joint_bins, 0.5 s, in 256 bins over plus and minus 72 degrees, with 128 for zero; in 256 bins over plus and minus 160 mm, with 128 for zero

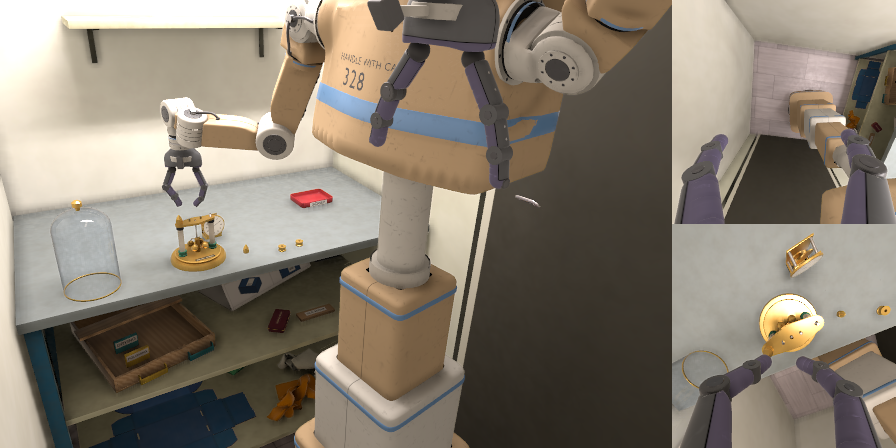R joints 0 19 37 91 52 -110 127, 201 -581 980, -1 0 -100, -81 59 1, 28, tips 0 -22 146, 0 22 147. L joints 149 37 -123 109 -84 44 -119, 332 307 1368, 0 0 -100, 0 -100 0, 126, tips 0 75 146, 0 -74 147. Torso joints 734. Base. Camera 706 600 1507, -59 -68 -43, -76 64 4

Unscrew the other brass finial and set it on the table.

140 129 125 110 140 137 154 57 128 128 128 128 128 128 128 128 128 128 128 128 128 255 128 128 128 128 128 128 128 128 128 128
